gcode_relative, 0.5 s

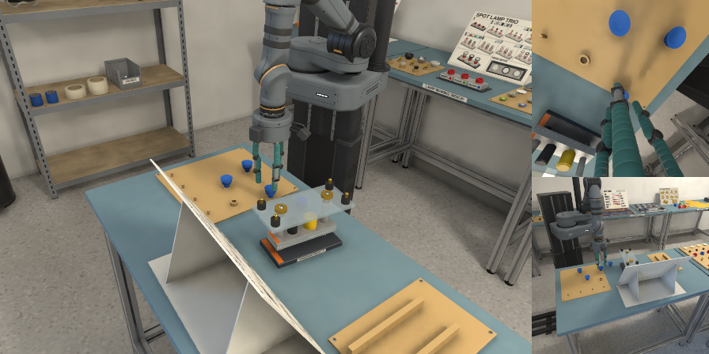R 372 80 59, 0 0 -100, -56 -83 0, 50. Base. Camera 1168 622 678, -69 -48 -54, -58 81 2

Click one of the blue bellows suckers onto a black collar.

G91 G1 X-1.5 Y1.2 Z-13.9
